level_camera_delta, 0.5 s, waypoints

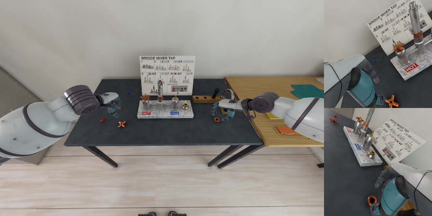R 375 577 419, -2 100 3, -63 -3 77, 46, tips 21 25 153, 34 91 155, 9 91 154. L -259 492 392, 0 100 4, 1 4 -100, 20, tips 21 -30 153, 23 -86 155, 9 -54 92. Base. Head 0 50. Camera 1413, 0 77 64, 100 0 0

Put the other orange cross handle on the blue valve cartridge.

R500500500500500500501t500500500i500500500m500500500 L490592492499493500500t500500500i499501500m500500500 B500500500
